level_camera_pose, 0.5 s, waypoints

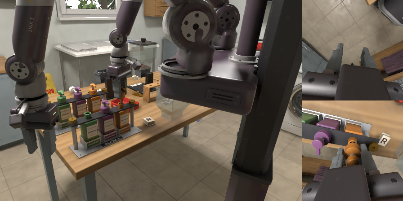R -116 333 826, 1 100 0, 41 0 91, 35. L -278 356 475, -1 100 0, 100 1 -6, 41. Base. Camera 521, 1 40 92, 100 -3 0
R471583457501600500541500591035 L430589369499600500600501494041 B500500500

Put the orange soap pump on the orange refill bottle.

R471589456500600500541500591030
